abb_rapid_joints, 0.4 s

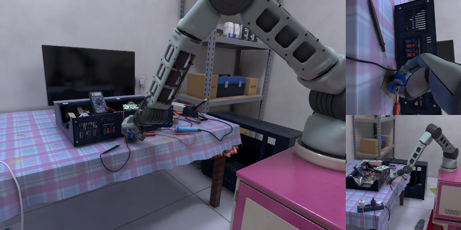R joints -62 52 -20 108 -122 33 122, 826 346 34, 48 -41 -77, 78 61 16, 22, tips 13 22 104, 20 56 105, 5 56 105, -9 35 47, -18 35 43. Camera 72 708 347, 77 -58 -26, -59 -80 5
MoveAbsJ [-61.8,51.6,-19.8,107.6,-121.8,32.6,122.0], vmax, fine, tool0;
g_MoveTo 22.0;
Set_thumb [12.5,21.8,104.0];
Set_index [20.3,56.4,105.3];
Set_middle [5.2,56.4,104.9];
Set_ring [-8.7,34.9,46.8];
Set_little [-18.3,34.7,42.8];

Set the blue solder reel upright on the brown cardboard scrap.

MoveAbsJ [-61.8,51.6,-19.8,107.6,-121.9,32.7,122.1], vmax, fine, tool0;
g_MoveTo 26.7;
Set_thumb [12.4,19.1,104.1];
Set_index [20.1,59.2,105.3];
Set_middle [5.2,59.2,105.0];
Set_ring [-8.9,35.1,46.7];
Set_little [-17.8,34.2,43.1];
